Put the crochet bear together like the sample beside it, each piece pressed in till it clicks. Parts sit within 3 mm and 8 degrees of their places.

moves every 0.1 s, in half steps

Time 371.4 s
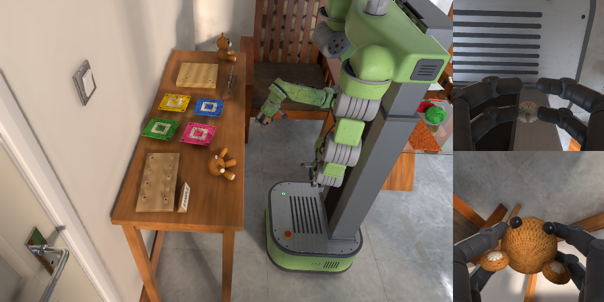C544 R550742559487592538437522426044t520471645i518531645m482531645r482470645e632700548 L616809515502600500504500600013t518515629i518486628m482482630r482518630e597715447

R500456497e500456500 L500456500e500456500
R501456498e502456501 L498458499e500456500
R501454498e502456501 L500456500e498456499
R500456500e500458500 L501456498e500456500
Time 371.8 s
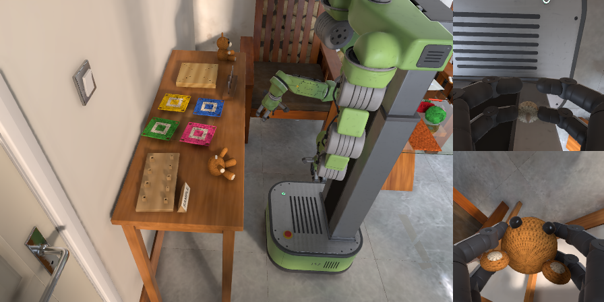C544 R550733559487592538437522426044t520471645i518531645m482531645r482470645e632691548 L616800515502600500504500600013t518515629i518486628m482482630r482518630e597706447

R498456499e500456500 L501454498e498456499
R498458499e500456500 L500458500e500456500
R500456500e502456501 L500456500e500456500
R500454500e503456500 L500456500e500456500
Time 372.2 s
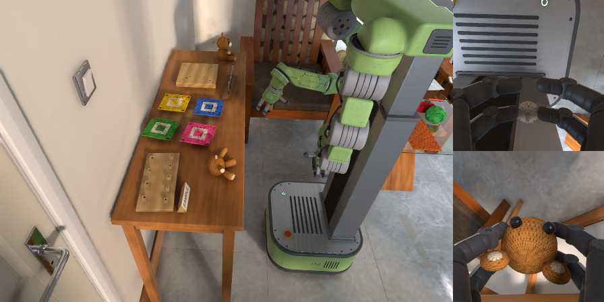C544 R550724559487592538437522426044t520471645i518531645m482531645r482470645e632682548 L616790514502600500504500600013t518515629i518486628m482482630r482518630e597697447

R501454498e500456500 L500456500e500456500
R501458498e502458501 L500458500e500456500
R498458499e500458500 L498458499e500456500
R498456499e500456500 L498456499e500456500
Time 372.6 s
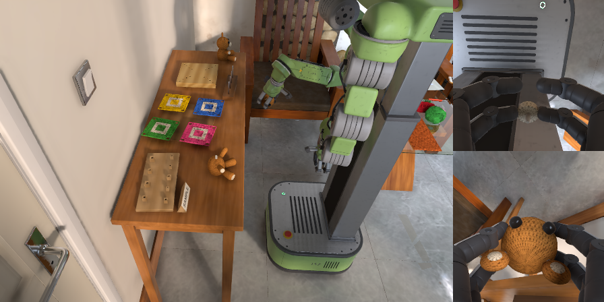C544 R550715559487592538437522426044t520471645i518531645m482531645r482470645e632673548 L616782515502600500504500600013t518515629i518486628m482482630r482518630e597688447

R498454499e500456500 L501454498e498456499
R501454498e502456501 L501454498e500456500
R501456498e502456501 L500456500e500456500
R500458500e502458501 L500460500e500456500
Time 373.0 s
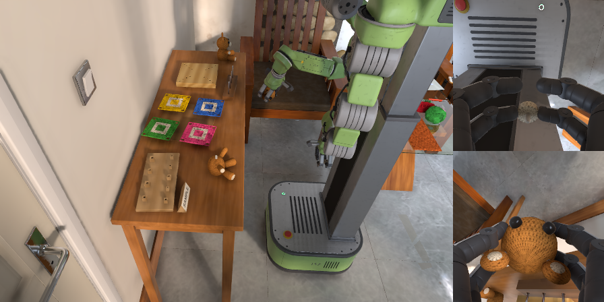C544 R550706559487592538437522426044t520471645i518531645m482531645r482470645e632664548 L616772515502600500504500600013t518515629i518486628m482482630r482518630e597679447

R500462500e503458500 L500464500e500458503
R498470499e503460500 L500470500e502458504
R500478497e502472501 L500478500e500470503
Re502486501 L500488497e500484500
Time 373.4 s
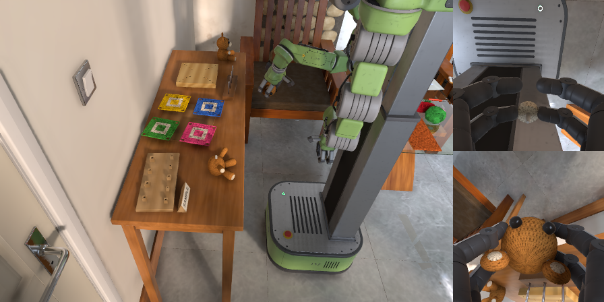C544 R550700559487592538437522426044t520471645i518531645m482531645r482470645e632656548 L616767515502600500504500600013t518515629i518486628m482482630r482518630e597671448

R500494500
hold
L500498500
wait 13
Ri501441464m501441454r501559454
Ri501441464m501441454r501559454
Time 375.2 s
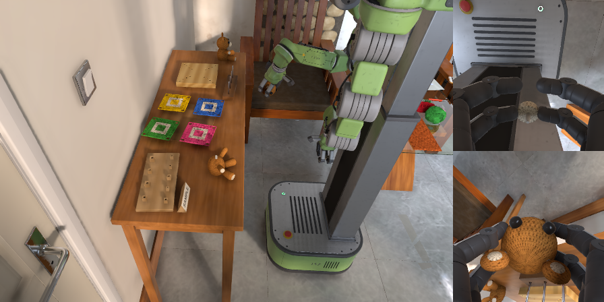C544 R550700559487592538437522426044t520471645i518531645m482531645r482470645e632656548 L616766514502600500504500600013t518515629i518486628m482482630r482518630e597670448

Ri501441464m501441454r501559454
Ri501441464m501441455r501559455
Ri501441464m501441455r501559455
Ri501441464m501441455r501559455
Ri501441464m501441455r501559455
Ri501441464m501441455r501559455
Ri501441464m501441455r501559455
Ri501441464m501441455r501559455
Ri501441464m501441455r501559455
Ri501441464m501441455r501559455
Ri501441464m501441455r501559455
Ri501441464m501441455r501559455
Ri501441464m501441455r501559455
Ri501441464m501441455r501559455
Ri501441464m501441455r501559455
Ri501441464m501441455r501559455
Ri501441464m501441455r501559455
Ri501441464m501441455r501559455
Ri501441464m501441455r501559455
Ri501441464m501441455r501559455
Ri501441464m501441455r501559455
Ri501441464m501441455r501559455
Ri501441464m501441455r501559455
Ri501441464m501441455r501559455
Ri501441464m501441455r501559455
Ri501441464m501441455r501559455
Ri501441464m501441455r501559455
Ri501441464m501441455r501559455
Ri501441464m501441455r501559455
Ri501441464m501441455r501559455
Ri501441464m501441455r501559455
Ri502441464m501441455r501559455
Ri502441464m501441455r501559455
Ri502441464m501441455r501559455
Ri502441464m501441455r501559455
Ri502441464m501441455r501559455
Ri502441464m501441455r501559455
Ri502441464m501441455r501559455
Ri502441464m501441455r501559455
Ri502441464m501441455r501559455
Ri502441464m501441455r501559455
Ri502441464m501441455r501559455
Ri502441464m501441455r501559455
Ri502441464m501441455r501559455
Ri502441464m501441455r501559455
Ri502441464m501441455r501559455
Ri502441464m501441455r501559455
Ri502441464m501441455r501559455
Ri502441464m501441455r501559455
Ri502441464m501441455r501559455
Ri502441464m501441455r501559455
Ri502441464m501441455r501559455
Ri502441464m501441455r501559455
Ri502441464m501441455r501559455
Ri502441464m501441455r501559455
Ri502441464m501441455r501559455
Ri502441464m501441455r501559455
Ri502441464m501441455r501559455
Ri502441464m501441455r501559455
Ri502441464m501441455r501559455
Ri502441464m501441455r501559455
Ri502441464m501441455r501559455
Ri502441464m501441455r501559455
Ri502441464m501441455r501559455
Ri502441464m501441455r501559455
Ri502441464m501441455r501559455
Ri502441464m501441455r501559455
Ri502441464m501441455r501559455
Ri502441464m501441455r501559455
Ri502441464m501441455r501559455
Ri502441464m501441455r502559455
Ri502441464m501441455r502559455
Ri502441464m502441455r502559455
Ri502441464m502441455r502559455
Ri502441464m502441455r502559455
Ri502441464m502441455r502559455
Ri502441464m502441455r502559455
Ri502441464m502441455r502559455
Ri502441464m502441455r502559455
Ri502441464m502441455r502559455
Ri502441464m502441455r502559455
Ri502441464m502441455r502559455
Ri502441464m502441455r502559455
Ri502441464m502441455r502559455
Ri502441464m502441455r502559455
Ri502441464m502441455r502559455
Ri502441464m502441455r502559454
Ri502441464m502441455r502559454
Ri502441464m502441455r502559454
Ri502441464m502441455r502559454
Ri502441464m502441455r502559455
Ri502441464m502441455r502559455
Ri502441464m502441455r502559455
Ri502441464m502441455r502559455
Ri502441464m502441455r502559455
Ri502441464m502441455r502559455
Ri502441464m502441455r502559455
Ri502441464m502441455r502559455
Ri502441464m502441455r502559455
Ri502441464m502441455r502559455
Ri502441464m502441455r502559455
Ri502441464m502441455r502559455
Ri502441464m502441455r502559455
Ri502441464m502441455r502559455
Ri502441464m502441455r502559455
Ri502441464m502441455r502559455
Ri502441464m502441455r502559455
Ri502441464m502441455r502559455
Ri502441464m502441455r502559455
Ri502441464m502441455r502559455
Ri502441464m502441455r502559455
Ri502441464m502441455r502559455
Ri502441464m502441455r502559455
Ri502441464m502441455r502559455
Ri502441464m502441455r502559455
Ri502441464m502441455r502559455
Ri502441464m502441455r502559455
Ri502441464m502441455r502559455
Ri502441464m502441455r502559455
Ri502441464m502441455r502559455
Ri502441464m502441455r502559455
Ri502441464m502441455r502559455
Ri502441464m502441455r502559454
Ri502441464m502441455r502559454
Ri502441464m502441455r502559454
Ri502441464m502441455r502559454
Ri502441464m502441455r502559454
Ri502441464m502441455r502559454
Ri502441464m502441455r502559454
Ri502441464m502441455r502559454
Ri502441464m502441455r502559454
Ri502441464m502441455r502559454
Ri502441464m502441455r502559454
Ri502441464m502441455r502559454
Ri502441464m502441455r502559454
Ri502441464m502441455r502559454
Ri502441464m502441455r502559454
Ri502441464m502441455r502559454
Ri502441464m502441455r502559454
Ri502441464m502441455r502559454
Ri502441464m502441455r502559454
Ri502441464m502441455r502559454
Ri502441464m502441455r502559454
Ri502441464m502441455r502559454
Ri502441464m502441455r502559454
Ri502441464m502441455r502559454
Ri502441464m502441455r502559454
Ri502441464m502441455r502559454
Ri502441464m502441455r502559454
Ri502441464m502441455r502559454
Ri502441464m502441455r502559454
Ri502441464m502441455r502559454
Ri502441464m502441455r502559454
Ri502441464m502441455r502559454
Ri502441464m502441455r502559454
Ri502441464m502441455r502559454
Ri502441464m502441455r502559454
Ri502441464m502441455r502559454
Ri502441464m502441455r502559454
Ri502441464m502441455r502559454
Ri502441464m502441455r502559454
Ri502441464m502441455r502558454
Ri502441464m502441455r502558454
Ri502441464m502441455r502558454
Ri502441464m502441455r502558455
Ri502441464m502441455r502558455
Ri503441464m502441455r502558455
Ri503441464m502441455r502558455
Ri503441464m502441455r502558455
Ri503441464m502441455r502558455
Ri503441464m502441455r502558455
Ri503441464m502441455r502558455
Ri503441464m502441455r502558455
Ri503441464m502441455r502558455
Ri503441464m502441455r502558455
Rt497542480i503441464m502441455r502558455
Ri503441464m502441455r502558455
Ri503441464m502441455r502558455
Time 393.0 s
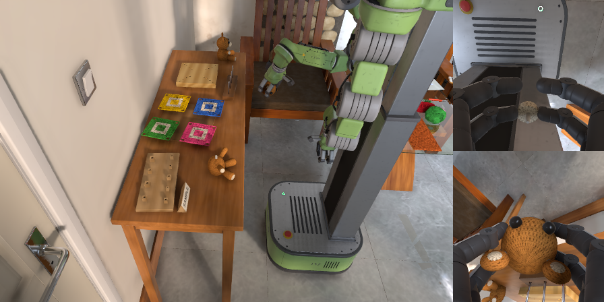C544 R550700559487592538437522426044t520471645i518531645m482532645r482470645e632656548 L616766514502600500504500600013t518515629i518486628m482482630r482518630e597670448

Ri503441464m502441455r502559455
Ri503441465m502441455r502559455
Ri503441464m502441455r502559455
Ri503441464m502441455r502559455
Ri503441464m502441455r502559455
Ri503441464m502441455r502559455
Ri503441464m502441455r502559455
Ri502441464m502441455r502559455
Ri502441464m502441455r502559455
Ri502441464m502441455r502559455
Ri502441464m502441455r502559455
Rt498542479i502441464m502441455r502559455
Ri502441464m502441455r502559455
Ri502441464m502441455r502559455
Ri502441464m502441455r502559455
Ri502441464m502441455r502559455
Ri502441464m502441455r502559455
Ri502441464m502441455r502559455
Ri502441464m502441455r502559455
Ri502441464m502441455r502559455
Ri502441464m502441455r502559455
Ri502441464m502441455r502559455
Ri502441464m502441455r502559455
Ri502441464m502441455r502559455
Ri502441464m502441455r502559455
Ri502441464m502441455r502559455
Ri502441464m502441455r502559455
Ri502441464m502441455r502559455
Ri502441464m502441455r502559455
Ri502441464m502441455r502559455
Ri502441464m502441455r502559455
Ri502441464m502441455r502559455
Ri502441464m502441455r502559455
Ri502441464m502441455r502559455
Ri502441464m502441455r502559455
Ri502441464m502441455r502559455
Ri502441464m502441455r502559455
Ri502441464m502441455r502559455
Ri502441464m502441455r502559455
Ri502441464m502441455r502559455
Ri502441464m502441455r502559455
Ri502441464m502441455r502559455
Ri502441464m502441455r502559455
Ri502441464m502441455r502559455
Ri502441464m502441455r502559455
Ri502441464m502441455r502559455
Ri502441464m502441455r502559455
Ri502441464m502441455r502559455
Ri502441464m502441455r502559455
Ri502441464m502441455r502559455
Ri502441464m502441455r502559455
Ri502441464m502441455r502559455
Ri502441464m502441455r502559455
Ri502441464m502441455r502559455
Ri502441464m502441455r502559455
Ri502441464m502441455r502559455
Ri502441464m501441455r502559455
Ri502441464m501441455r502559455
Ri502441464m501441455r502559455
Ri502441464m501441455r502559455
Ri502441464m501441455r502559455
Ri502441464m501441455r502559455
Ri502441464m501441455r502559455
Ri502441464m501441455r502559456
Ri502441464m501441455r502559456
Ri502441464m501441455r502559456
Ri502441464m501441455r501559456
Ri502441464m501441455r501559456
Ri502441464m501441455r501559456
Ri502441464m501441455r501559456
Ri502441464m501441455r501559456
Ri502441464m501441455r501559456
Ri502441464m501441455r501559456
Ri502441464m501441455r501559456
Ri502441464m501441455r501559456
Ri502441464m501441455r501559456
Ri502441464m501441455r501559456
Ri502441464m501441455r501559456
Ri502441464m501441455r501559456
Ri502441464m501441455r501559456
Ri502441464m501441455r501559456
Ri502441464m501441455r501559456
Ri502441464m501441455r501559456
Ri502441464m501441455r501559456
Ri502441464m501441455r501559456
Ri502441464m501441455r501559456
Ri502441464m501441455r501559456
Ri502441464m501441455r501559456
Ri501441464m501441455r501559456
Ri501441464m501441455r501559456
Ri501441464m501441455r501559456
Ri501441464m501441455r501559456
Ri501441464m501441455r501559456
Ri501441464m501441455r501559456
Ri501441464m501441455r501559456
Ri501441464m501441455r501559456
Ri501441464m501441455r501559456
Ri501441464m501441455r501559456
Ri501441463m501441455r501559456
Ri501441463m501441455r501559456
Ri501441464m501441455r501559456
Ri501441464m501441455r501559456
Ri501441463m501441455r501559456
Ri501441463m501441455r501559456
Ri501441463m501441455r501559456
Ri501441463m501441455r501559456
Ri501441463m501441455r501559456
Ri501441463m501441455r501559456
Ri501441463m501441455r501559456
Ri501441463m501441455r501559456
Ri501441463m501441455r501559456
Ri501441463m501441455r501559456
Ri501441463m501441455r501559456
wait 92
L498498499
L494490495
L486478492
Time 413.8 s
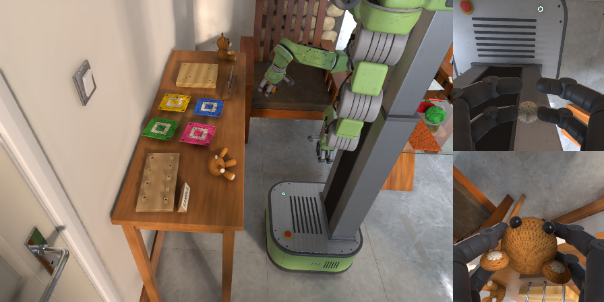C544 R550700559487592538437522426044t520471645i518531645m482531645r482470645e632656548 L616766514502600500504500600013t518515629i518486628m482482630r482518630e597670447

L472458487
L460438484
L450422477
L443410474
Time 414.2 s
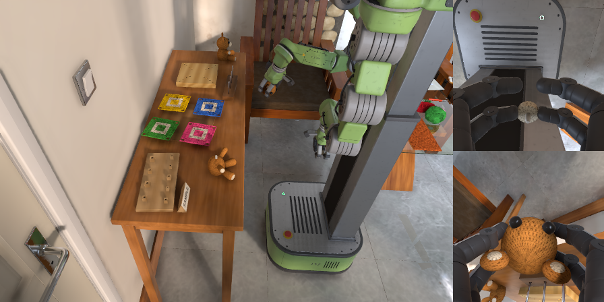C544 R550700559487592538437522426044t520471645i518531645m482531645r482470645e632656548 L608754511503600500504499600013t518515629i518486628m482482630r482518630e595669438

L438406473
L438404473
L438404473
L438404473
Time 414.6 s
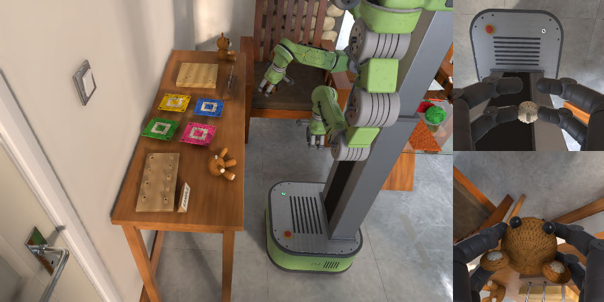C544 R550700559487592538437522426044t520471645i518531645m482531645r482470645e632656548 L596734505503600501504499600013t518515629i518486628m482482630r482518630e596664428

L438406473
L439406471
R497496498502498504500 L438404473
R494490495504496508500 L438404473
